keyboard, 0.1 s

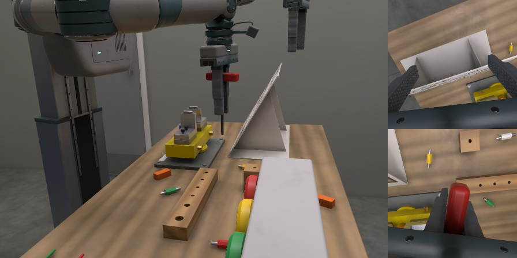R 65 190 848, 1 100 0, -51 0 -86, 17. L 329 48 1088, 0 100 0, -46 0 -89, 128. Base. Camera 387, -1 27 96, 100 4 0

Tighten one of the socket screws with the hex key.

R> a13 r1 w13 q9 x17
